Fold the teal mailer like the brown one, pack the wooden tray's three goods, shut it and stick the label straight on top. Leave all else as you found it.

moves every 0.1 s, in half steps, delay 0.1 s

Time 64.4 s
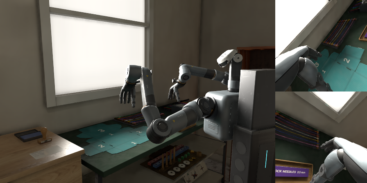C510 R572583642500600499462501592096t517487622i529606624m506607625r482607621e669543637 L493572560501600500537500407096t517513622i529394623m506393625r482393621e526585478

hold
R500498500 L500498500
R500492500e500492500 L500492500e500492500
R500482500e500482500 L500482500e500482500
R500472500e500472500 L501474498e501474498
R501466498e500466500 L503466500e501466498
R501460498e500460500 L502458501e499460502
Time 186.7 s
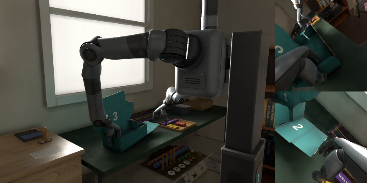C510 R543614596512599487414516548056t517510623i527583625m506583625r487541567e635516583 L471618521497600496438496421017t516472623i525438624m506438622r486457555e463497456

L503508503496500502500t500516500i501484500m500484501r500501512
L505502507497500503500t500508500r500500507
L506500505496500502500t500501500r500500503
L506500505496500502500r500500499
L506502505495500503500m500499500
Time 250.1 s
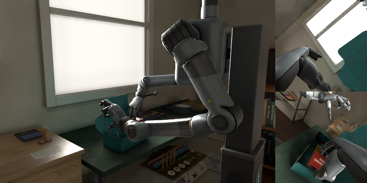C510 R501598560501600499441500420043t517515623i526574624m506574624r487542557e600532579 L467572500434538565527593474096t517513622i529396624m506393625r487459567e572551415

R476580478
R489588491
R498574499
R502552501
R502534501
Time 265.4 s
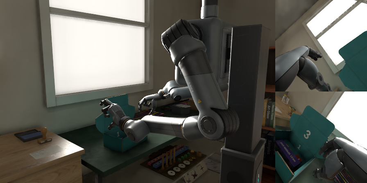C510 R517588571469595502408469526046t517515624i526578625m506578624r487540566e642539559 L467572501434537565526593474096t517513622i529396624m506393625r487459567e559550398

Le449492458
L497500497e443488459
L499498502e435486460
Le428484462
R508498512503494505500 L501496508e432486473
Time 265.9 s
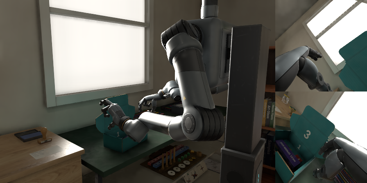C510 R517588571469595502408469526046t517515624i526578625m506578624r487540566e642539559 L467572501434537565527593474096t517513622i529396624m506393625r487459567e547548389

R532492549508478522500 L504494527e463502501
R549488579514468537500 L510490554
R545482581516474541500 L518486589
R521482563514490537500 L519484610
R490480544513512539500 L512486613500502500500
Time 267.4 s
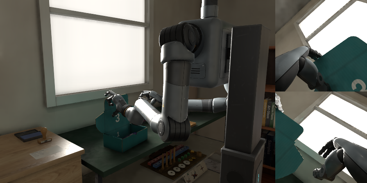C510 R514577595426553541454415526046t517515624i526578625m506578624r487540566e628559517 L467569543434537566526593474096t517513622i529396624m506393625r487459567e533561420

hold
hold
L498500499
hold
hold
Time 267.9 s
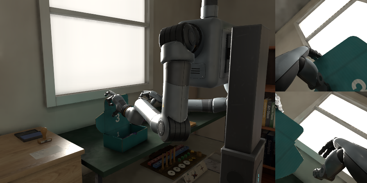C510 R514577595426553541453415526046t517515624i526578625m506578624r487540566e628559517 L467569543434537566526593474096t517513622i529396624m506393625r487459567e533561420

hold
L500520500
L504536498500502500500
L513534490
L524532483
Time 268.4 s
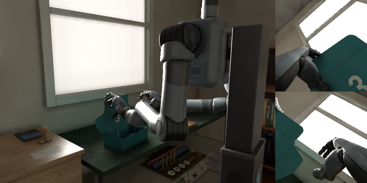C510 R514577595426553541454415526046t517515624i526578625m506578624r487540566e628559517 L468572542435536566526593475096t517513622i530386620m506393625r487459567e530561419

L533532475494500498500i499509504
L541534469491500492500i499513505
L542542467483500486500i498517507
L537550471477502481500i498520508e564490472
L523556478477502481500i497524509m500504501e554492484
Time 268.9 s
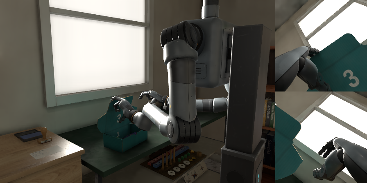C510 R514577594426553541454415525046t517515624i526578625m506578624r487540566e628559517 L477576535437543564531590470096t517513622i531380617m506389623r487459567e538560412

L506552487480500484500i497526509m500504501e533496494
L498540493483500486500i498517505m500501500e513498497
L498538496486498486500e509498502
L498534499487494487500i499508502e508502512
L499530502490488490500i499505501e505504517
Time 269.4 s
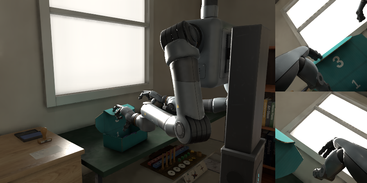C510 R514577595426553541454415526046t517515624i526578625m506578624r487540566e628559517 L480588532444561556544579457096t517513622i528402626m506393624r487459567e546559411

L503526503491486492500i500503501e503504515
L507520501491486492500i500502500e504502511
L506514499i500501500e503500505
Li500500499m500502501e500500503
Li500497499
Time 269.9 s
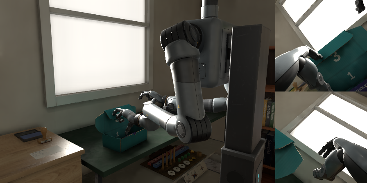C510 R514577595426553541454415526046t517515624i526578625m506578624r487540566e628559517 L481592532442566548551575458096t517513622i528402626m506392624r487459567e547559413

Li501495498m500502501
Rt500497500i500503500m500503500 L498500499t500497501i500499499m500505500
Rt500492500i501509500m500508500 L499484492505510504500t500492502i500501499m500510500
Rt500486500i501514500m500513500 L497466487510520510500t500489502i500501499m500512500
Rt500485500i501514500m500514500 L482446490513516516500i500500499m500505500
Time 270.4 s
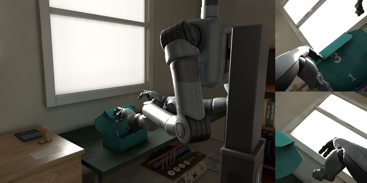C510 R514577595426553541454415526057t517511624i527584625m506584624r487540566e628559517 L482589531443563553547577457091t517508623i528403626m506399624r487459567e546559411

L465434492516506515500i500498498m500504500
Rm500505500 L457454468512502510500i501494498
L453484434t500494501i500498499m500505500r500500498
L447498410t500492501i500501500m500505500r500500497
R497500495 L436498407t500492501i500504501m500505500r500500497
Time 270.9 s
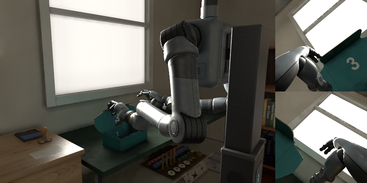C510 R514577595426553541453415526081t517497624i528595625m506596624r487540566e628559517 L472579521441553561537585462080t517499624i528401625m506406624r487459566e539555401

R484504482 L418496439t500493500i500504500r500500497
R466510475500502500500 L402494485t499507499i500501499m500496500r500500503e449502505
R443514500 L399498526e439518538
R428512529 L407502551e436522559
R433508541 L424508565500498500500r500500501e440522567
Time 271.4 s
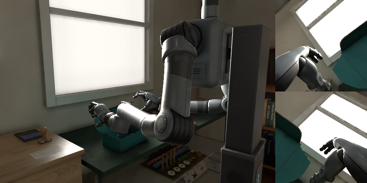C510 R502579594426553542454415526081t517497624i528595625m506596624r487540566e617562517 L445578516441553561537585462080t516501624i528405625m506405624r487459567e525554400

R450506536 L444510563e451516563
R474502520 L471506539
R493498505
hold
hold
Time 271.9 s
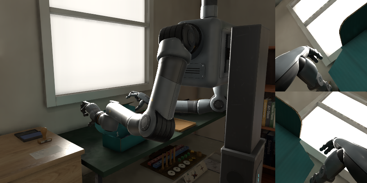C510 R495580600426553542454415526081t517497624i528595625m506596624r487540566e610562521 L438579525441553561537585462081t516502624i528404625m506404624r487459567e518556409

hold
hold
R500502503 L500500503
R502502501 L502500501
hold
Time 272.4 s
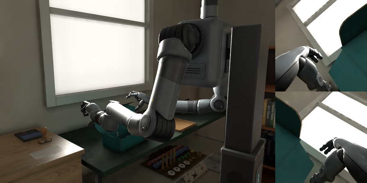C510 R496581600426553542454415526081t517497624i528595625m506596624r487540566e610562522 L438579525441553561537585462081t516502624i528404625m506404624r487459567e518556409

hold
hold
R485498477 L509500515500502500500
R477496455500502500500 L520500524
R492496452 L530500511
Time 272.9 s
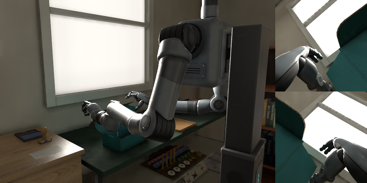C510 R493580595427553542454415526081t516497624i528595625m506596624r487540566e608562517 L440579528441553561537585462081t516502624i528404625m506404624r487459567e518557410

R513498456 L538498492t501500500
R519498454t505501500 L550498489t505500500
R518498450t507501501 L555498496t507500500
R509500448t508501501 L555500506t508499500
R499500450t507501501e510494462 L550502512t507499500
